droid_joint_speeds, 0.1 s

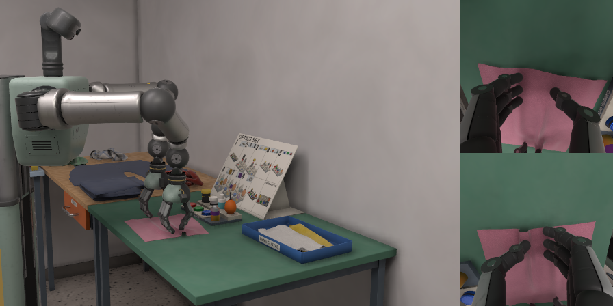R joints 95 17 -113 105 -69 1 -25, 447 -53 32, -3 -2 -100, -92 -38 3, 21, tips 0 -19 144, 23 19 147, 0 19 146, -23 19 147. L joints 96 31 -116 127 -67 -7 27, 366 124 34, -4 -2 -100, 91 41 -5, 46, tips 0 32 145, 23 -31 147, 0 -31 147, -23 -31 147. Torso joints 717. Base. Camera 546 -1745 566, 5 98 -17, 100 -5 0

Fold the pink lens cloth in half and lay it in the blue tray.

[0.01, 0.00, 0.01, -0.01, 0.01, -0.08, 0.07, 0.89, 0.000, 0.061, -0.027, 0.000, -0.020, -0.012, 0.000, -0.018, -0.012, 0.000, -0.036, -0.012, 0.00, 0.01, 0.00, -0.01, 0.00, 0.01, -0.02, 0.64, 0.000, 0.000, 0.000, 0.000, 0.000, 0.000, 0.000, 0.000, 0.000, 0.000, 0.000, 0.000, 0.000, 0.000, 0.000, 0.00]
